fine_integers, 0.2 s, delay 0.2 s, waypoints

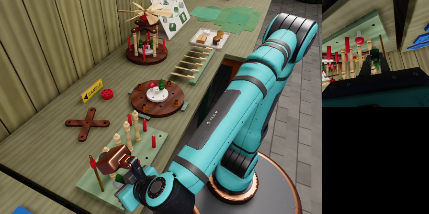R 233 520 131, 79 2 -62, -3 100 0, 23. Camera -76 694 742, 49 -54 -68, -75 -67 0
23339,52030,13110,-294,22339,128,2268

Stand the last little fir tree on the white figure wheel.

25791,42254,17136,-285,22309,178,1148
